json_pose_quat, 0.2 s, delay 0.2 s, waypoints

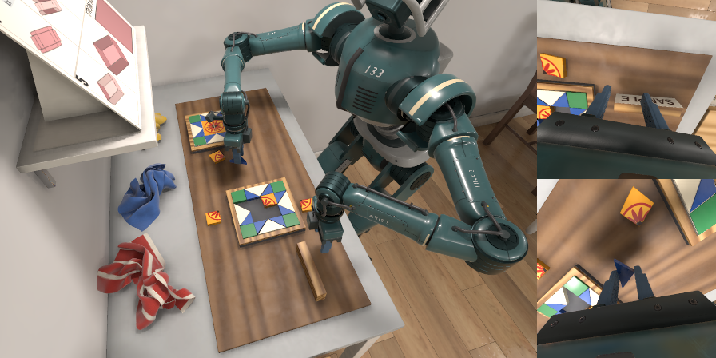R 439 -104 78, 0 1 -100, -58 -82 -1, 27. L 352 270 82, 0 0 -100, 28 96 0, 53. Base. Camera 652 602 842, -26 -58 -77, -91 42 -1
{"right": {"position": [0.439, -0.104, 0.078], "rotation": [0.004, -0.953, 0.303, 0.001], "gripper": 0.027}, "left": {"position": [0.352, 0.270, 0.082], "rotation": [0.001, -0.141, -0.990, -0.002], "gripper": 0.053}, "base": [0.000, 0.000, 0.000]}

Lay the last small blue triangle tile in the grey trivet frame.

{"right": {"position": [0.468, -0.010, 0.078], "rotation": [0.005, -0.918, 0.396, 0.000], "gripper": 0.017}, "base": [-0.001, 0.000, 0.000]}
